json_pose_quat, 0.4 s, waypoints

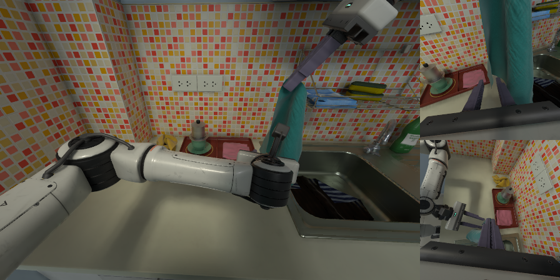R 558 -174 371, 24 47 -85, 96 -22 15, 2. L 558 -146 152, 87 -25 -43, -27 -96 0, 36. Base. Head 3 31. Camera 160 4 448, 85 4 -52, 5 -100 0
{"right": {"position": [0.558, -0.174, 0.371], "rotation": [0.109, -0.740, -0.614, -0.251], "gripper": 0.002}, "left": {"position": [0.558, -0.146, 0.152], "rotation": [0.075, 0.839, -0.115, 0.526], "gripper": 0.036}, "base": [0.000, 0.000, 0.000], "head": [0.049, 0.550]}

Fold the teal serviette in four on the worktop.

{"right": {"position": [0.558, -0.174, 0.372], "rotation": [0.109, -0.741, -0.614, -0.252], "gripper": 0.003}, "left": {"position": [0.575, -0.149, 0.145], "rotation": [0.076, 0.839, -0.115, 0.526]}, "head": [0.049, 0.552]}
